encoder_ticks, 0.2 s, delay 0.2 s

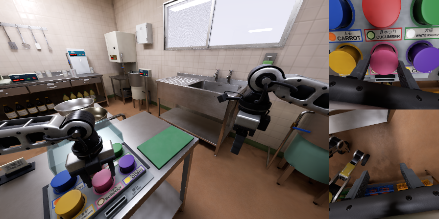R joints 95 62 -76 113 -80 105 8, 388 -265 172, 0 0 -100, 71 -70 0, 69. L joints 95 53 -97 121 -89 86 96, 371 188 66, 0 0 -100, 47 -88 0, 58. Torso joints 378. Base. Camera 131 -6 432, 89 -6 -45, -7 -100 0
3127,2750,1181,3339,1132,3248,2138,69,3126,2650,945,3425,1035,3023,3137,58,378,0,0,2048

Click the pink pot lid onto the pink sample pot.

3128,2750,1181,3339,1132,3248,2138,69,3119,2648,941,3425,1025,3018,3138,50,378,0,0,2048
